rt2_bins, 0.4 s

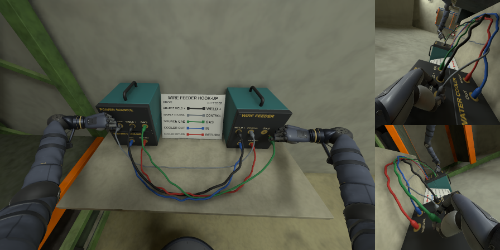R 551 -431 158, 49 41 -77, -5 90 44, 4, tips 11 32 123, 16 57 125, 7 45 62, -10 43 56, -22 41 51. L 625 377 181, 58 -39 -72, 11 91 -41, 5, tips 20 -33 123, 16 -61 126, 7 -45 63, -10 -43 56, -22 -41 51. Base. Head 0 42. Camera 128 -1 637, 75 0 -67, 0 -100 0

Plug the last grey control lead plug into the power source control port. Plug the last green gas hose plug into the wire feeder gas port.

0 127 127 128 128 130 129 255 129 128 128 128 128 128 128 128 128 128 128 128 128 128 128 129 128 128 128 128 128 255 129 128 128 128 128 128 128 128 128 128 128 128 128 128 128 128 128 128 128 128
